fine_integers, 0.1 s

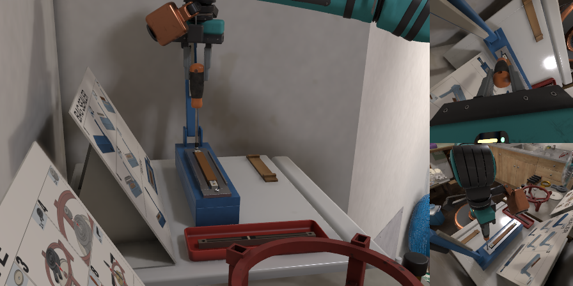R 650 -432 252, -1 -4 -100, -90 45 -1, 31. Camera 975 570 429, -33 -89 -31, -94 34 2
64961,-43219,25188,16400,-26483,477,3090

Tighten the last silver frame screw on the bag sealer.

64925,-43303,25032,7178,-30481,574,2158
